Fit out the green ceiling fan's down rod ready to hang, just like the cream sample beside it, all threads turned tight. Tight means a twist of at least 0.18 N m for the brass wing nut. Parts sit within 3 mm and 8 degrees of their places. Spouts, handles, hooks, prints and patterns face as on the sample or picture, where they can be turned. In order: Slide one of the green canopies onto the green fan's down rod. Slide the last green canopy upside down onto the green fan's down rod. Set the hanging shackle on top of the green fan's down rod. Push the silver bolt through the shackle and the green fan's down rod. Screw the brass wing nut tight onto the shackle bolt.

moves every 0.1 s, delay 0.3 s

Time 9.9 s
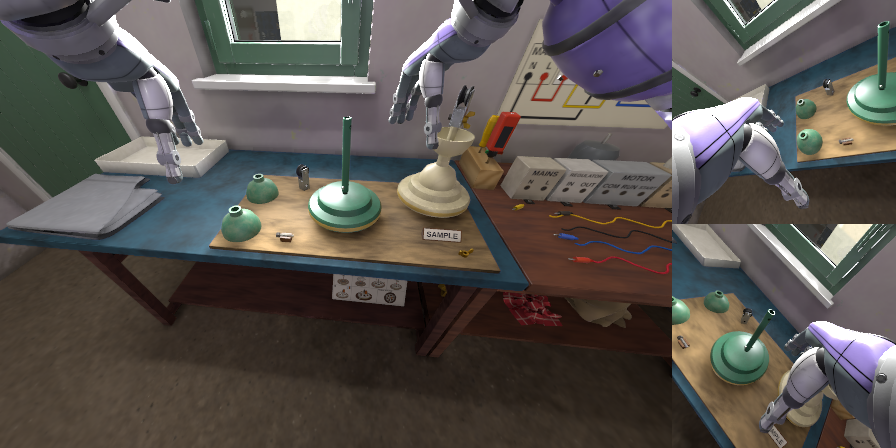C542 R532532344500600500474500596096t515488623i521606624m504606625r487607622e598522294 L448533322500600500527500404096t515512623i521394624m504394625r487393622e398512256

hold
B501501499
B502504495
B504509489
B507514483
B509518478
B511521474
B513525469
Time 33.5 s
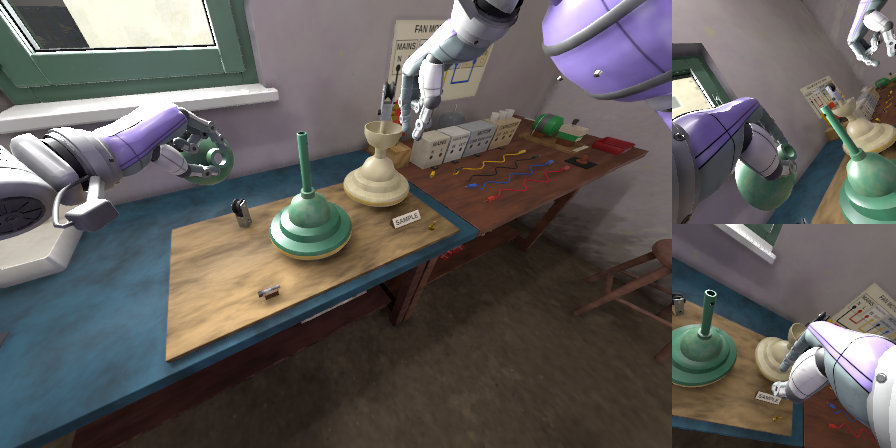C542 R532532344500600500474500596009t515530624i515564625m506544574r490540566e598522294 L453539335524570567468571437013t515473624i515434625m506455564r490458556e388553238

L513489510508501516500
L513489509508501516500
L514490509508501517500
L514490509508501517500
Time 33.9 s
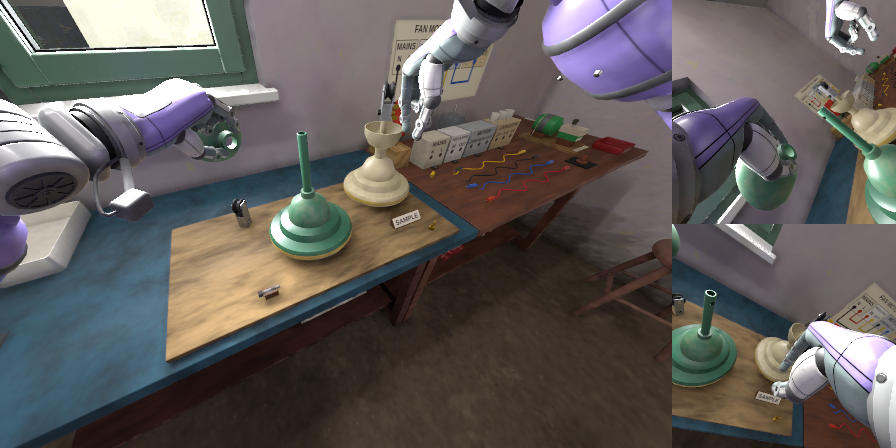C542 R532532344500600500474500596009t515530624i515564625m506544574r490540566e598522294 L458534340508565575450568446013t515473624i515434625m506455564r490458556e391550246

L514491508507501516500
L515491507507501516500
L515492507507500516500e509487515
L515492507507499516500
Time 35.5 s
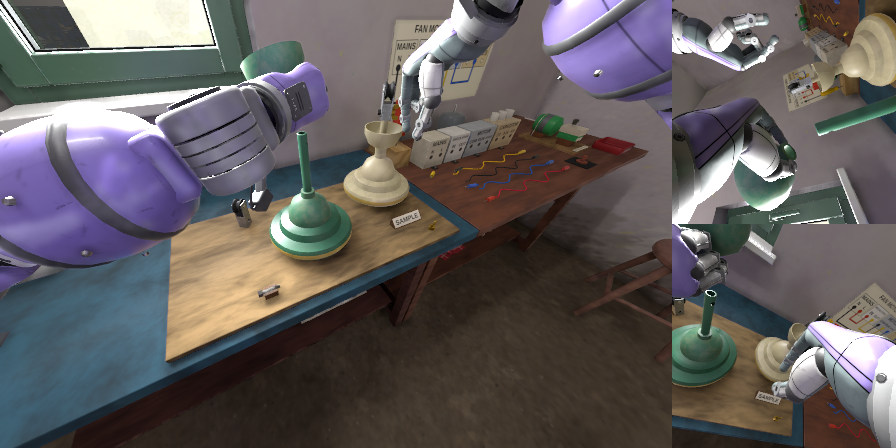C542 R532532344500600500474500596009t515530624i515564625m506544574r490540566e598522294 L482524350457507590411516457013t515473624i515434625m506455564r490458556e414541273

L505516500507492512500
L502511500505494509500
L501508500503496506500
L501503500501498503500
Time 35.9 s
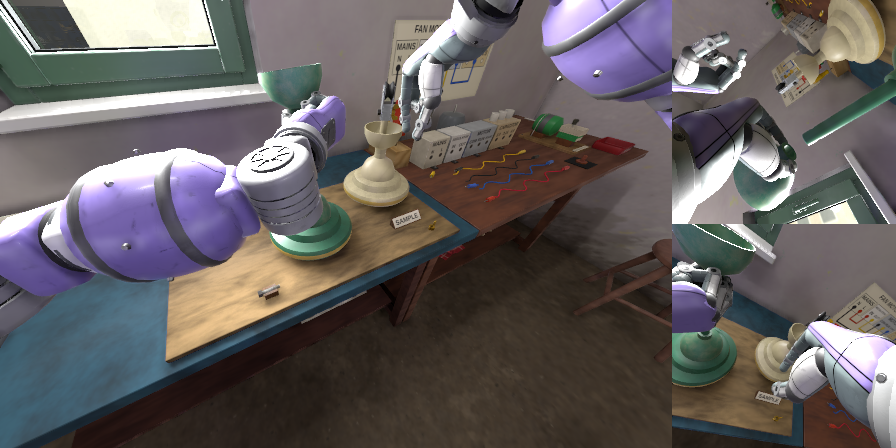C542 R532532344500600500474500596009t515530624i515564625m506544574r490540566e598522294 L486530350446487583416504446013t515473624i515434625m506455564r490458556e421543276

L501501500500499501500
hold
hold
L499501500
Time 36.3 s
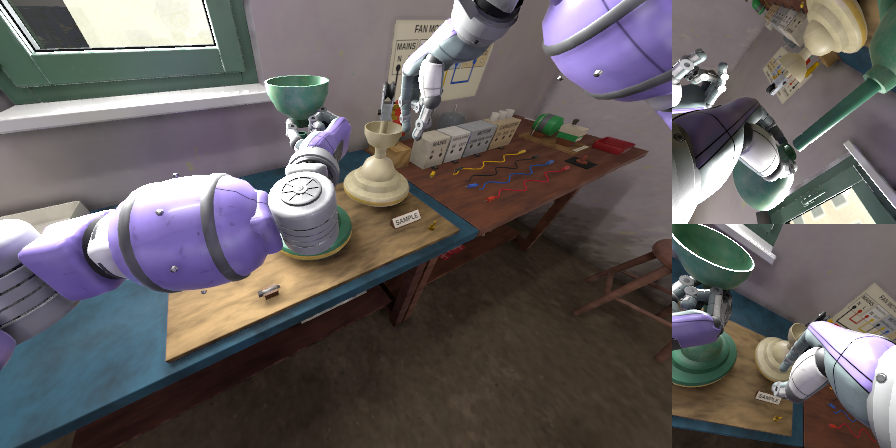C542 R532532344500600500474500596009t515530624i515564625m506544574r490540566e598522294 L486532350443479580419500442013t515473624i515434625m506455564r490458556e423544277

L499503500
L499507500
L499510500501500500500
L499512500
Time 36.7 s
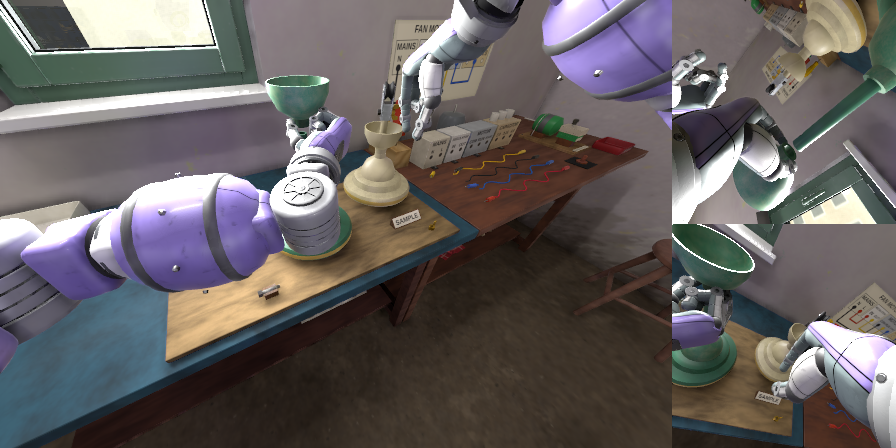C542 R532532344500600500474500596009t515530624i515564625m506544574r490540566e598522294 L486533350443479580419500442013t515473624i515434625m506455564r490458556e423544277

L500514500
L500521500
L500529500e501513497
L500534500e501515496
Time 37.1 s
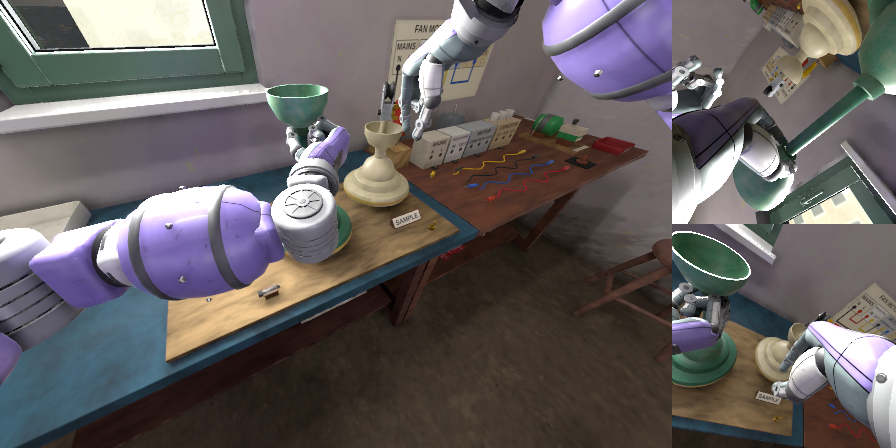C542 R532532344500600500474500596009t515530624i515564625m506544574r490540566e598522294 L486537350443479579419500442013t515473624i515434625m506455564r490458556e423548276

L500536500e502518495
L500536500e503519494
L500535500e503517495
L500528500
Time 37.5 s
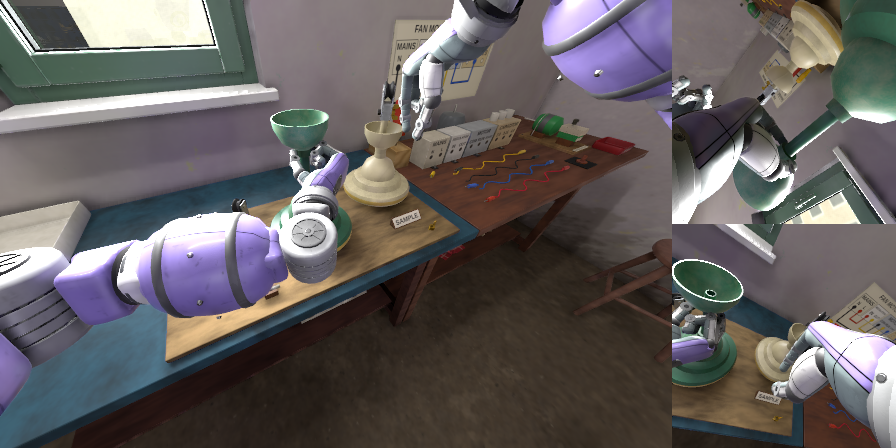C542 R532532344500600500474500596009t515530624i515564625m506544574r490540566e598522294 L486552350443479579419500442013t515473624i515434625m506455564r490458556e424555274

L500520500
L500512500
L500507500
L500502500
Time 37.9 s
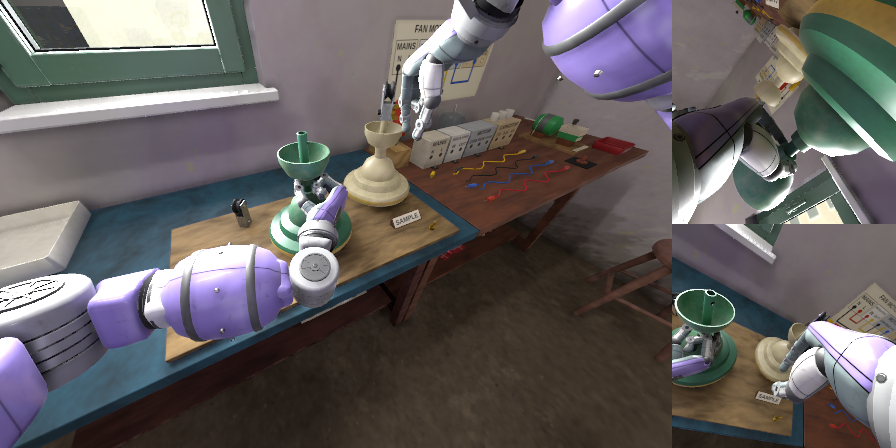C542 R532532344500600500474500596009t515530624i515564625m506544574r490540566e598522294 L486563350443479579419500442013t515473624i515434625m506455564r490458556e425561272

hold
hold
L500500500t501492498i501507498
Lt499500500i500501500
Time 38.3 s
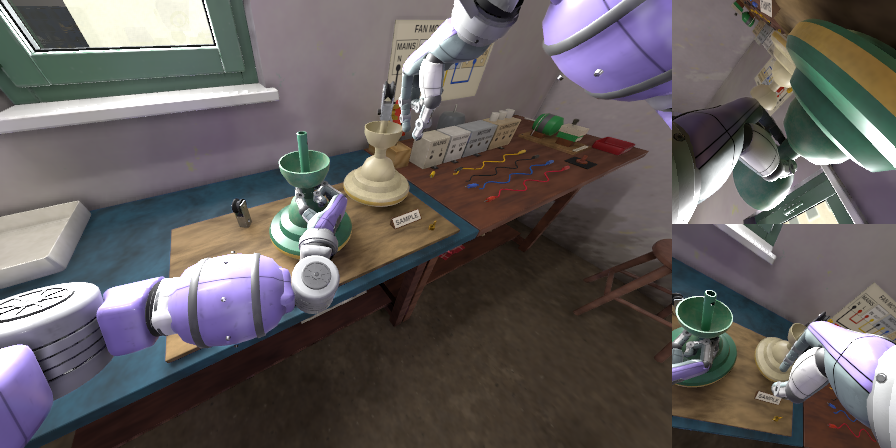C542 R532532344500600500474500596009t515530624i515564625m506544574r490540566e598522294 L486566350443479579419500442013t515473624i515434625m506455564r490458556e425562272

Lt500501500i500499500
Lt500502500i500499500
Lt500502500i500498500
Lt500503500i500497500
Lt500504500i500495500m500501504r500501504
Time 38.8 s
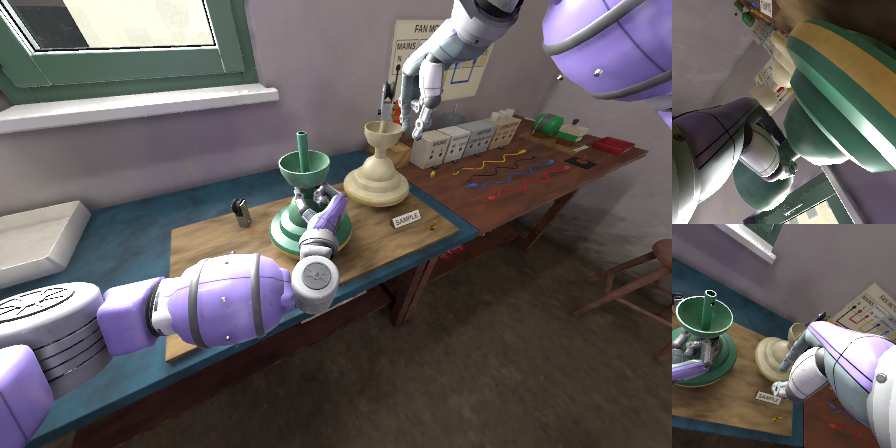C542 R532532344500600500474500596009t515530624i515564625m506544574r490540566e598522294 L486566350443479579419500442017t515476624i515432625m506455564r490458556e425562272

Lm500501507r500502506
Lm500501507r500502508
Lm500500506
L501500498m500500504r500500504
L503500495
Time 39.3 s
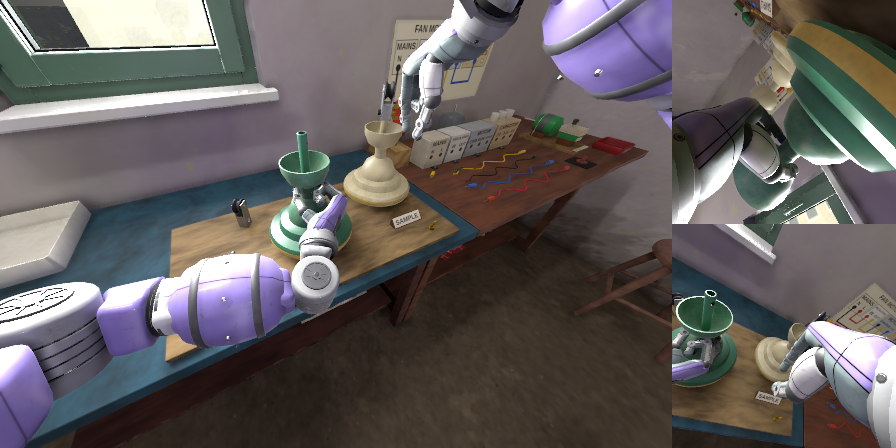C542 R532532344500600500474500596009t515530624i515564625m506544574r490540566e598522294 L486566350443479579419500442022t515479624i515427625m506457570r490460561e425562272

L507500490500500499500
L512500484500500497500m500500501r500500501
L514499479500501494500t500499500e507507499
L514499475501502489500e507509498
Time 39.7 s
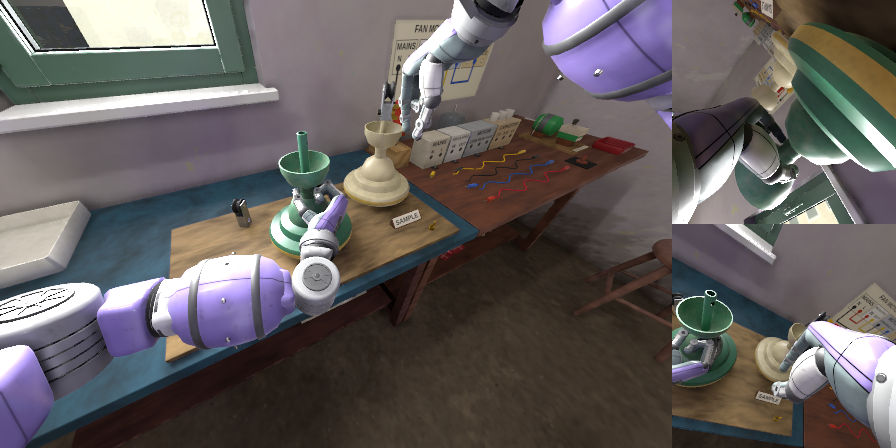C542 R532532344500600500474500596009t515530624i515564625m506544574r490540566e598522294 L487566348443479580419501442023t515480624i515427625m506457573r490460565e426563272

L510499474501502485500
L505499473500502483500
L496499476499503482500i500501500
L485500482499503482500
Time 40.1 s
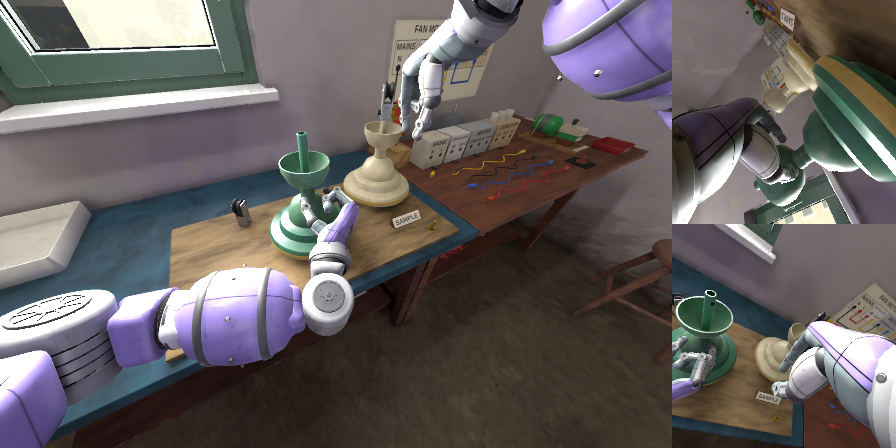C542 R532532344500600500474500596009t515530624i515564625m506544574r490540566e598522294 L493566338443487581418514444022t515479624i515427625m506457574r490460566e428567270

L477500490498504483500e474502484
L473500497497504483500e469496483
L471499502495504484500e469494482
L472500505494504485500e469492481
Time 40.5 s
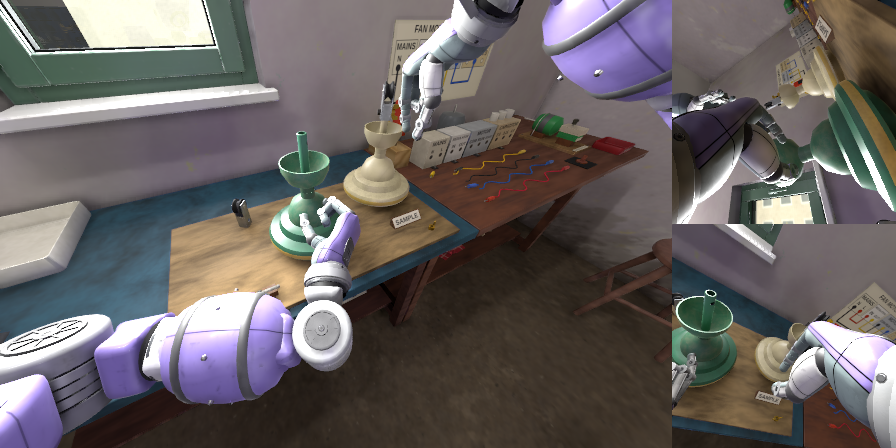C542 R532532344500600500474500596009t515530624i515564625m506544574r490540566e598522294 L489566330445502583421532447022t515479624i515427625m506457574r490460566e421571264

L472501507493505485500e470490480
L472500508493505484500e471488480
L471500508492505484500e472486479
L472500509491504485500e475484480
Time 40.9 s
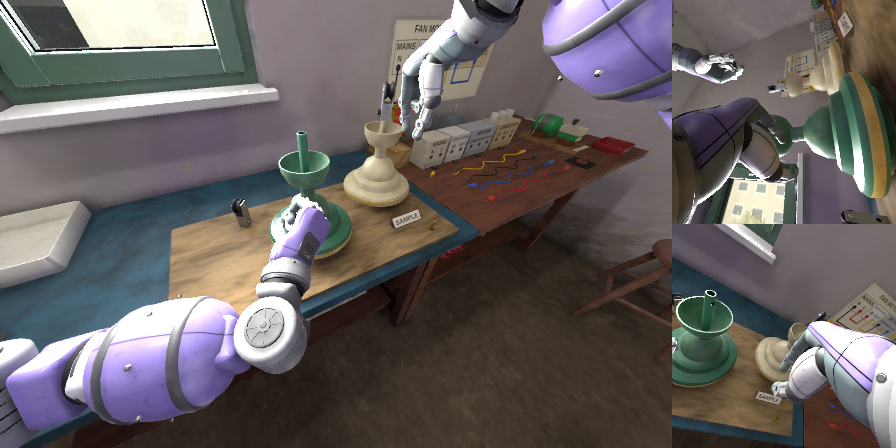C542 R532532344500600500474500596009t515530624i515564625m506544574r490540566e598522294 L477567331453521586428546449022t515479624i515427625m506457574r490460566e408568256

L473500510490504485500
L474501510490504486500
L476501510490504486500
L475501511490503486500
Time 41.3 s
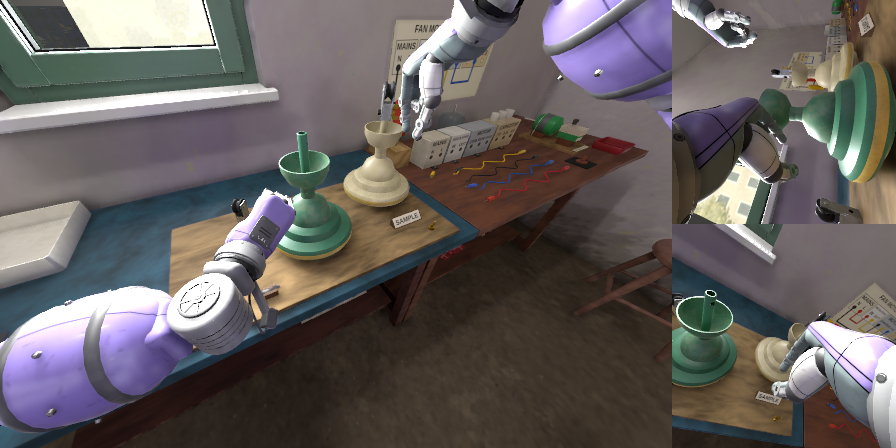C542 R532532344500600500474500596009t515530624i515564625m506544574r490540566e598522294 L465568335466542584436556447022t515479624i515427625m506457574r490460566e396562247

L475501511490503487500
L475501512489503487500
L476502512489503487500
L476502512489502487500
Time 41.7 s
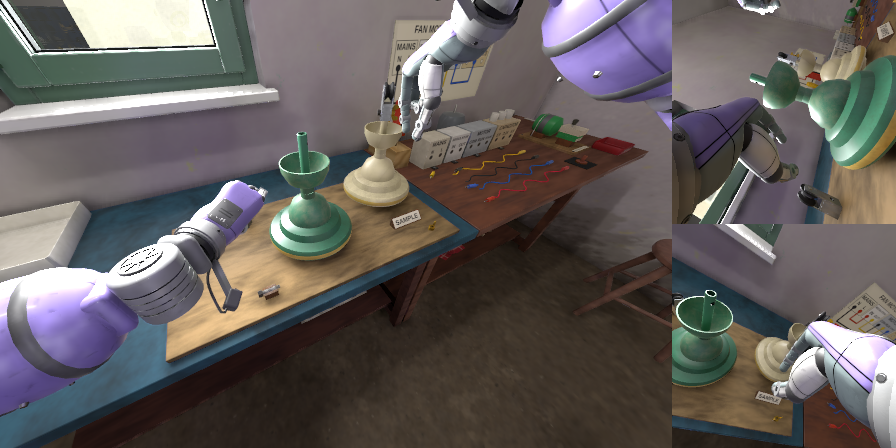C542 R532532344500600500474500596009t515530624i515564625m506544574r490540566e598522294 L455569339482560578445560441022t515479624i515427625m506457574r490460566e390555240

L477503512488502487500
L477503512487502487500
L476503513487502487500
L478504513487501487500e499463509
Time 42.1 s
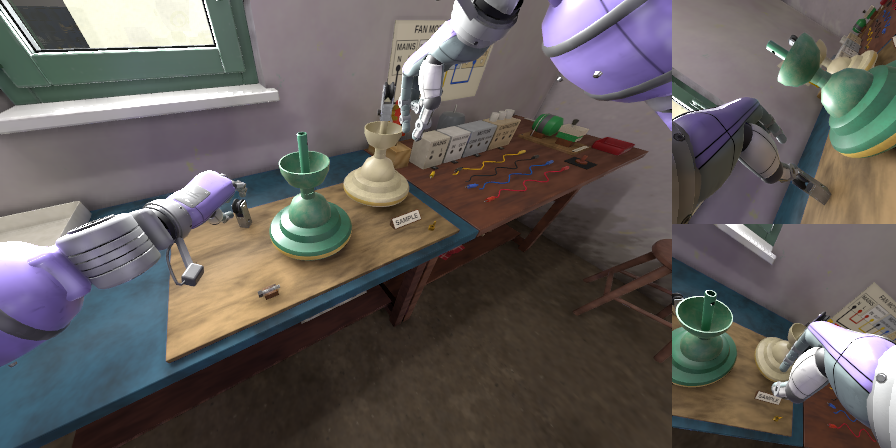C542 R532532344500600500474500596009t515530624i515564625m506544574r490540566e598522294 L444571344500576565456559432022t515479624i515427625m506457574r490460566e386547238

L482505512488501488500e503458514
L486503510490501491500e506458513
L484501510492498494500e506475510
L484502509493498495500e503501506
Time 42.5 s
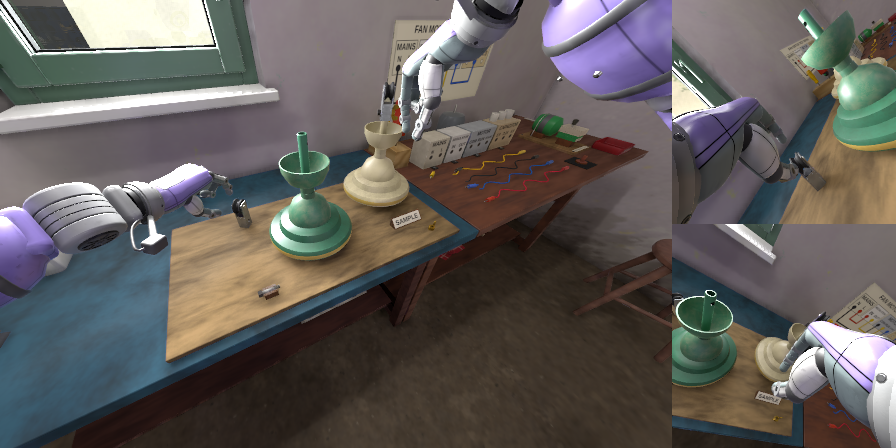C542 R532532344500600500474500596009t515530624i515564625m506544574r490540566e598522294 L435573349517585550465553423022t515479624i515427625m506457574r490460566e386532241

L486505509491500493500e502521505
L483506512488500490500e505528508
L482508514486500488500e510524515
L484511515486500488500e515517522
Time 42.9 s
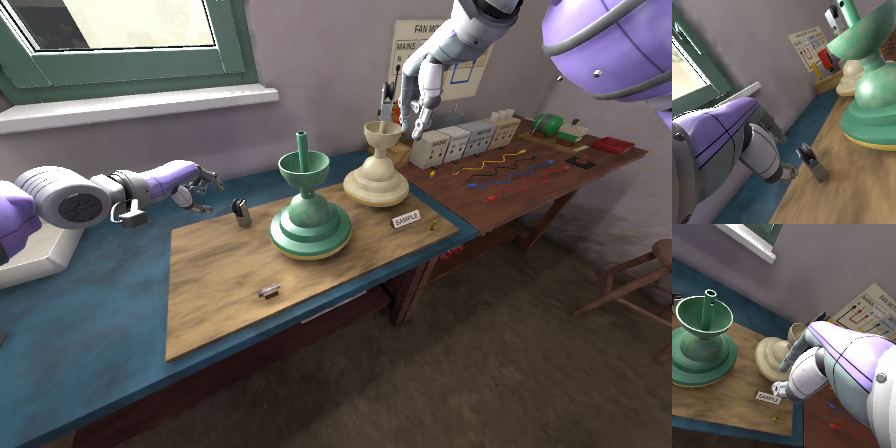C542 R532532344500600500474500596009t515530624i515564625m506544574r490540566e598522294 L429574353525588540471546416022t515479624i515427625m506457574r490460566e388530245

L486512517486499489500
L489515517485499489500
L496517514485498490500
L503519512485497490500
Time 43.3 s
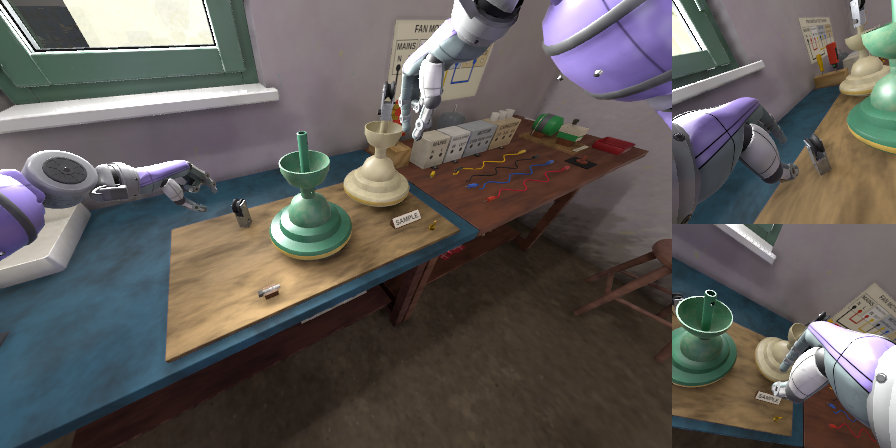C542 R532532344500600500474500596009t515530624i515564625m506544574r490540566e598522294 L423578358539589523477534409022t515479624i515427625m506457574r490460566e394538254

L509517509485497491500
L513516505485497491500
L513513503487497493500
L510509501491498495500
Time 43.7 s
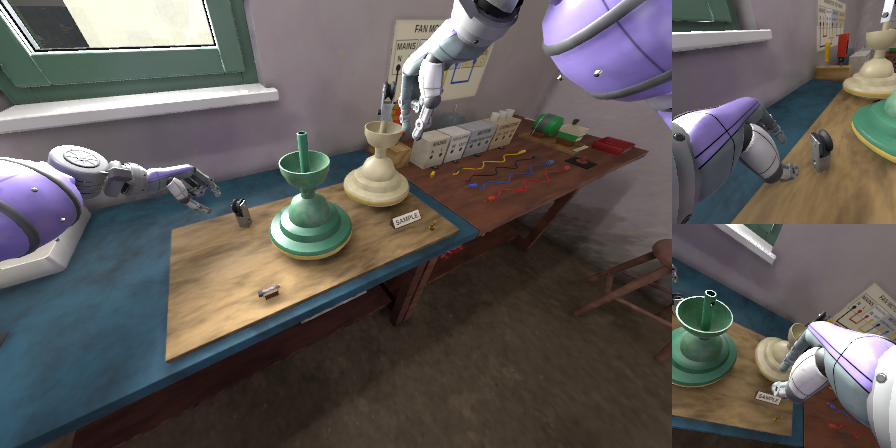C542 R532532344500600500474500596009t515530624i515564625m506544574r490540566e598522294 L424586363554584503484513402022t515479624i515427625m506457574r490460566e408542268

L506504500495499498500
L502501500498499499500
hold
hold
